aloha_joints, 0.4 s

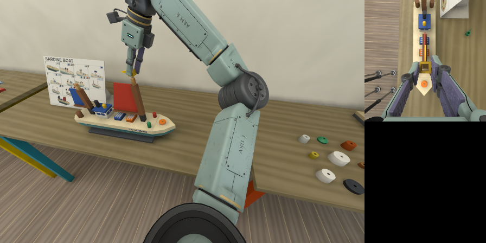R joints 17 107 -53 83 -68 103 -12, 654 292 1145, 0 41 -91, 100 1 0, 21. Torso joints 600. Base. Head 12 44. Camera 236 17 1333, 70 15 -70, 21 -98 0
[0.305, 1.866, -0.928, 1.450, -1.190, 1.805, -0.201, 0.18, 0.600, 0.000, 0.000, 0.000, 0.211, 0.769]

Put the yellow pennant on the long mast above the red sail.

[0.317, 1.838, -0.942, 1.493, -1.203, 1.779, -0.191, 0.01, 0.600, 0.000, 0.000, 0.000, 0.211, 0.770]
